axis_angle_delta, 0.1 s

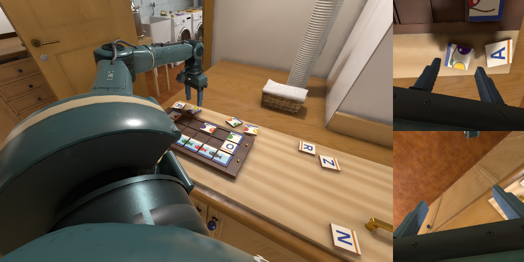R 291 -287 1223, 0 0 -100, 0 100 0, 110. L 392 645 974, 0 0 -100, -24 97 0, 59. Base. Head 60 41. Camera 72 73 1370, 38 65 -66, 86 -50 0

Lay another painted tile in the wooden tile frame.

right position: 0.0 0.0 0.0
left position: 0.0 -0.1 -0.7; rotation: 0.04 0.00 1.00 0.2
base: 0.0 0.0 0.0
head: -0.1 0.0
